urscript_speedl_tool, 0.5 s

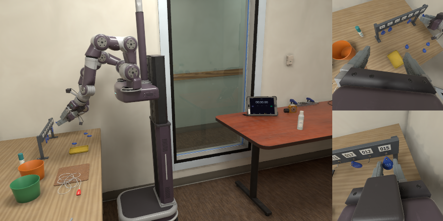R -840 548 1718, -87 44 -23, -26 -1 97, 31. L -601 391 1372, -67 70 24, 38 4 93, 94. Base. Camera 710, -1 27 96, 100 5 0

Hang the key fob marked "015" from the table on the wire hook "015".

speedl(in_tool([-0.007, 0.001, 0.018, 0.00, 0.27, 0.00]), a=5) # right
rq_move(181) # right
speedl(in_tool([0.000, 0.000, 0.000, 0.00, 0.00, 0.00]), a=5) # left
rq_move(0) # left
set_base([0.000, 0.000, 0.000])
